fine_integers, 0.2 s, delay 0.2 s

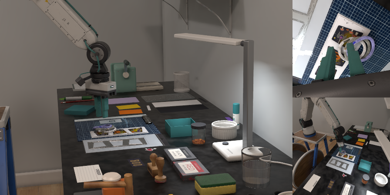R 84 -607 82, -1 0 -100, 76 65 0, 21. Camera -1642 -454 519, 96 -18 -22, -19 -98 -3
8447,-60678,8207,-13137,-28459,4,2117

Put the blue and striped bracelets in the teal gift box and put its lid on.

11432,-62438,6408,-14456,-27869,-26,2117
